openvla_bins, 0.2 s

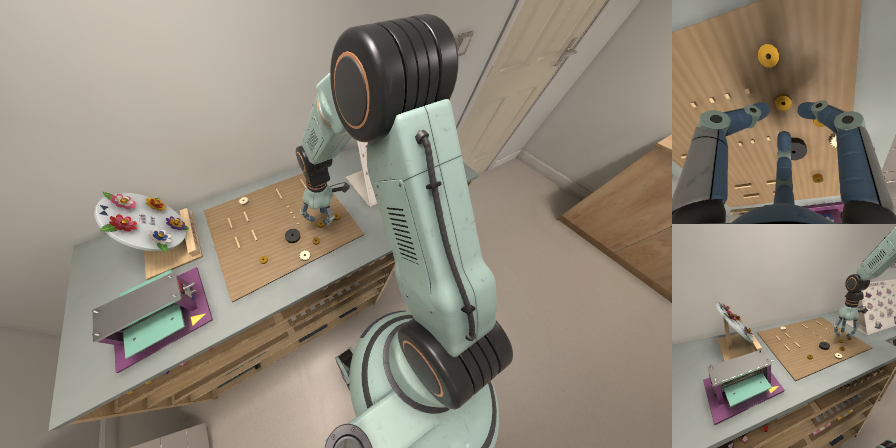R -55 -28 776, 0 57 82, -25 80 -55, 38, tips 0 -27 146, 23 14 147, -24 14 147. Base. Camera 691, 0 -57 -82

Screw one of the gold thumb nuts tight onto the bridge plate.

128 133 137 128 128 128 69 128 128 128 128 128 128 128 128 128 128 128 128
